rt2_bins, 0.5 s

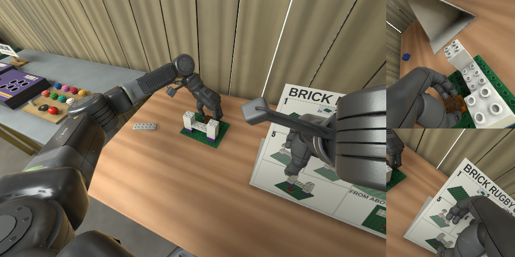R 375 -38 202, 0 0 -100, 100 -1 0, 49, tips 15 15 124, 23 79 125, 6 79 125, -10 41 66, -22 39 60. L 556 225 29, 2 0 -100, 3 100 0, 23, tips 15 -27 124, 24 -65 125, 5 -65 125, -10 -43 56, -22 -41 51. Base. Camera 144 40 502, 55 35 -76, 46 -88 -7

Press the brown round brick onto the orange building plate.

0 129 128 127 128 128 128 125 128 128 128 128 128 128 128 128 128 128 128 128 128 128 128 128 128 137 128 128 128 228 126 152 137 130 116 131 128 116 132 128 128 128 128 128 128 128 128 128
